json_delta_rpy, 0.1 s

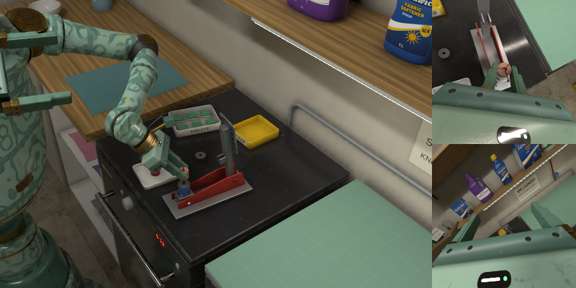R 427 -109 608, 73 68 -8, 62 -70 -37, 110. L 479 216 128, 63 24 -74, 34 -94 -1, 27. Base. Camera 878 -618 973, -26 73 -63, 94 35 1

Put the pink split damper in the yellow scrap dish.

{"left": {"position": {"x": 0.1, "y": -0.1, "z": 11.5}, "rotation": {"roll": -0.1, "pitch": 0.0, "yaw": 0.4}, "grip": 0.00}}
